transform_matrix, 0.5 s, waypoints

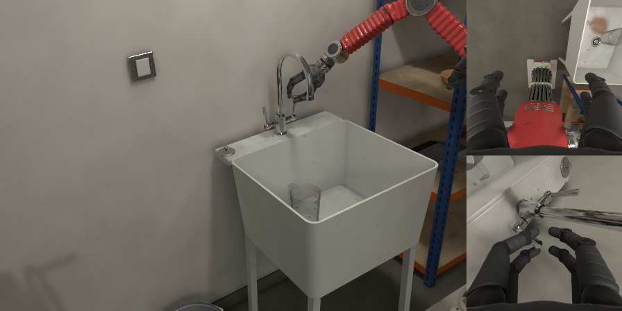R 482 -786 450, 61 -38 -70, 59 -37 72, 14, tips 18 -15 147, 18 15 147, -18 15 147, -18 -15 147. L 471 -28 690, 0 0 -100, 0 -100 0, 126, tips 18 74 147, 18 -74 147, -18 -74 147, -18 74 147. Camera 1497 595 1149, -41 -77 -49, -86 50 -9
right matrix: 0.527 0.593 0.609 0.482 0.850 -0.365 -0.380 -0.786 -0.003 0.718 -0.696 0.450; gripper: 0.014; thumb: 0.018 -0.015 0.147; index: 0.018 0.015 0.147; middle: -0.018 0.015 0.147; ring: -0.018 -0.015 0.147
left matrix: 1.000 0.000 -0.003 0.471 0.000 -1.000 -0.001 -0.028 -0.003 0.001 -1.000 0.690; gripper: 0.126; thumb: 0.018 0.074 0.147; index: 0.018 -0.074 0.147; middle: -0.018 -0.074 0.147; ring: -0.018 0.074 0.147

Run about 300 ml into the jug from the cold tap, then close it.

right matrix: 0.410 0.681 0.606 0.491 0.901 -0.203 -0.383 -0.777 -0.138 0.703 -0.697 0.441
left matrix: 1.000 0.000 -0.004 0.471 0.000 -1.000 0.000 -0.028 -0.004 0.000 -1.000 0.690
